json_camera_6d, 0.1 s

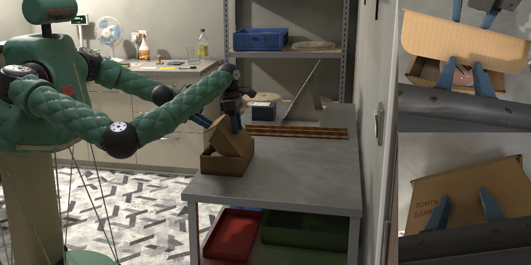R 144 -13 1810, 18 95 24, -29 29 -91, 50. L 33 -33 1839, 85 52 -10, -29 29 -91, 30. Base. Camera 666, -4 -96 -29
{"right": {"position": [0.144, -0.013, 1.810], "rotation": [0.942, -0.092, -0.324, -0.287, 0.286, -0.914], "gripper": 0.050}, "left": {"position": [0.033, -0.033, 1.839], "rotation": [0.451, -0.801, -0.395, -0.287, 0.289, -0.913], "gripper": 0.030}, "base": [0.000, 0.000, 0.000]}

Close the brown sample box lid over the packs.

{"right": {"position": [0.136, -0.004, 1.817], "rotation": [0.944, -0.084, -0.320, -0.285, 0.284, -0.915], "gripper": 0.050}, "left": {"position": [0.035, -0.033, 1.839], "rotation": [0.449, -0.802, -0.394, -0.287, 0.288, -0.913], "gripper": 0.030}, "base": [0.000, 0.000, 0.000]}
